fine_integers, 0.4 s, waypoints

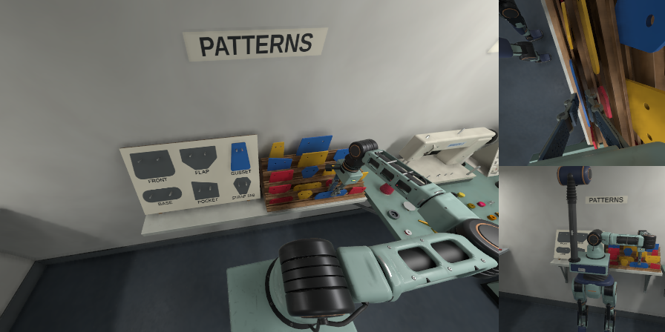R 375 -363 79, 3 0 -100, 100 -2 3, 17. Base. Head -10 48. Camera -2 121 765, 66 -12 -74, -18 -98 0
37489,-36312,7923,22228,21895,248,1738,0,0,0,-1759,8367

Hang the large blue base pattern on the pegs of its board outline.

37483,-36313,7942,22226,21892,249,396,0,1,0,-1757,8368
